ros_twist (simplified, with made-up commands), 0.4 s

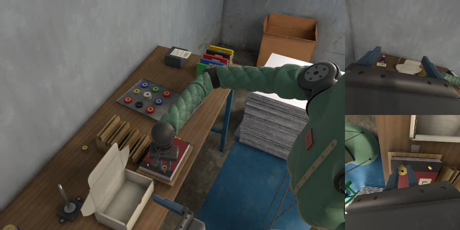R 632 -142 79, 0 -1 -100, 100 -9 0, 23. L 629 323 507, 88 -48 -7, -47 -88 12, 110. Base. Camera 543 626 1116, 5 -72 -69, -100 -6 -1

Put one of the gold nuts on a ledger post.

right_twist: {linear: {x: 0.001, y: -0.003, z: -0.013}, angular: {x: 0.02, y: 0.00, z: 0.34}}
right_gripper: {position: 0.000}
left_twist: {linear: {x: 0.000, y: 0.001, z: 0.000}, angular: {x: 0.00, y: 0.00, z: 0.00}}
left_gripper: {position: 0.110}
cmd_vel: {linear: {x: 0.000, y: 0.000}, angular: {z: 0.000}}
